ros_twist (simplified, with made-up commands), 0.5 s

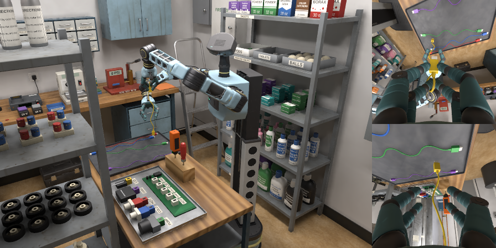R 484 -109 187, 0 73 -68, -100 0 0, 49, tips 19 -32 131, 19 32 131, -19 32 131, -19 -32 131. L 484 -25 404, 0 -34 -94, 100 0 0, 10, tips 19 13 129, 19 -13 130, -19 -4 130, -19 4 130. Base. Camera 656 1594 884, -21 -89 -40, -97 24 -2

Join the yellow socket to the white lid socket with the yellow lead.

right_twist: {linear: {x: -0.011, y: -0.005, z: -0.030}, angular: {x: -0.10, y: -0.03, z: -0.09}}
right_gripper: {position: 0.030}
right_thumb: {thumb_x: 0.000, thumb_y: 0.014, thumb_z: -0.002}
right_index: {index_x: 0.000, index_y: -0.017, index_z: -0.003}
right_middle: {middle_x: 0.000, middle_y: -0.019, middle_z: -0.003}
right_ring: {ring_x: 0.000, ring_y: 0.019, ring_z: -0.003}
left_twist: {linear: {x: 0.000, y: 0.000, z: 0.000}, angular: {x: 0.00, y: 0.00, z: 0.00}}
left_gripper: {position: 0.000}
left_thumb: {thumb_x: 0.000, thumb_y: 0.000, thumb_z: 0.000}
left_index: {index_x: 0.000, index_y: 0.000, index_z: 0.000}
left_middle: {middle_x: 0.000, middle_y: 0.000, middle_z: 0.000}
left_ring: {ring_x: 0.000, ring_y: 0.000, ring_z: 0.000}
cmd_vel: {linear: {x: 0.000, y: 0.000}, angular: {z: 0.000}}
